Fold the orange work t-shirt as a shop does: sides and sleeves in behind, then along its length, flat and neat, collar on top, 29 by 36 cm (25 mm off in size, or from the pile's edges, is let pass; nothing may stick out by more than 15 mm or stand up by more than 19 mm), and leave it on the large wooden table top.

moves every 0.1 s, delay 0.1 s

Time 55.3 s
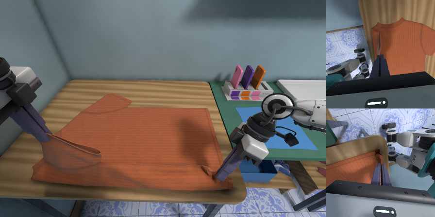C542 R544621302463590476471464411004e622543269 L423582309500600504502496600003e371541259 E502542

R500498495504497500500 L499495481
R500499495503498500500 L500499483500500500500
R500500497502498500500 L500501486
R500500497502498500500 L500502488
L499502491
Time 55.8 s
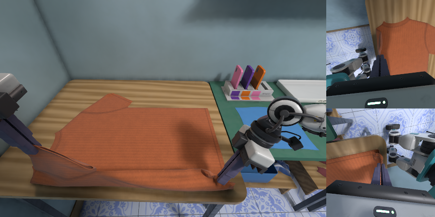C542 R544620300464591480476470408004e625542266 L423581300500600505502495600003e368539252 E502542

R500499498501499500500 L499501494
L500501497
L500501498
L500501499
hold
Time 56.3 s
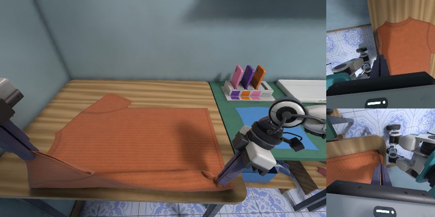C542 R544620299464591481477472407004e625542265 L423582297501600505502495600003e367539249 E502542

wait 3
L501501501
L502502501
R500501501 L501502504
R500501502499501500500 L500502508499500500500
R500501503497502500500 L500503512498500500500
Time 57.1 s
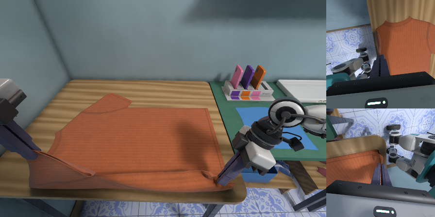C542 R544620300464591480477471407004e625542266 L423583299501600504502496600003e368540251 E502542

R500501504496503500500 L500504516498500501500
R500501505496503499500 L500505518498500501500
R500502505496503499500 L500506519498500500500
R500502505496504499500 L500508520497500500500
R500502505495504499500 L501510520497500500500
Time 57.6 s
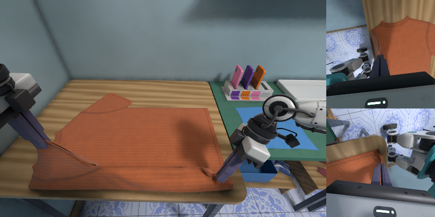C542 R544621302464590476470464412004e623543269 L423586309500600498502502600003e372542260 E502542

R500503506495504500500 L501513521497500500500
R500503506494505500500 L500516523497500501500
R500503506494505499500 L500519525497500501500
R500503506494505499500 L501522525496500500500e513505518
R500504506494505499500 L501524526496500500500
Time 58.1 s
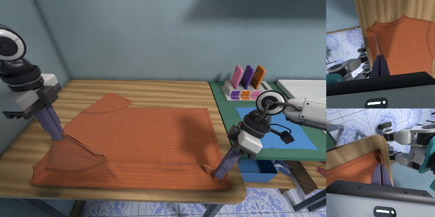C542 R544622305463588469463456418004e620544272 L423594320500600491502509600003e377545268 E502542

R500504507494505499500 L501525527497500500500
R500504506493505499500 L500526526496500501500
R500504506493505499500 L500527525496500501500
R500504506494505499500 L501526524497500500500
R500504506495505499500 L501525523497500500500
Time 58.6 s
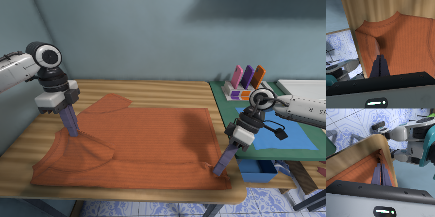C542 R544624309461584462455447428004e615547277 L423609334500598482502518598003e387550279 E502542

R500503505495505499500 L500524520497500501500
R500503504495504499500 L501522518497500501500
R500503504496503500500 L501519516498500500500
R499503504497503500500 L500516514498500500500
R500502503497502500500 L500514512498500500500
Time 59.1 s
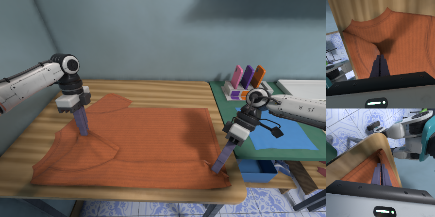C542 R544626311459581458450441437004e612549280 L423621344500597475502525597003e399554289 E502542

R501502502498502499500 L501511510
R500502502498502499500 L501509508499500501500
R499502501498502500500 L500508506
R500501501 L500507505499500500500
R500501501499501500500 L500506504499500500500
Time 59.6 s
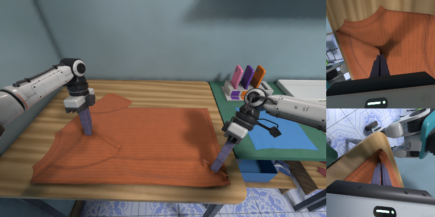C542 R544627312458579456447439441004e610550281 L423626349499596473502527596003e409555293 E502542

R500501501 L500504504499500500500
R500501501499501500500 L500503503
L500502502
hold
L500500500
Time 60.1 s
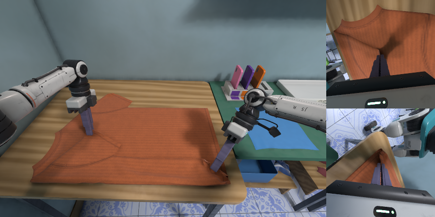C542 R544628313457579456446438442004e609550281 L423628350500596471502529596003e413555296 E502542

hold
R500500500500500500510 L500500500499500500510
R500500499500500500508
hold
hold
hold
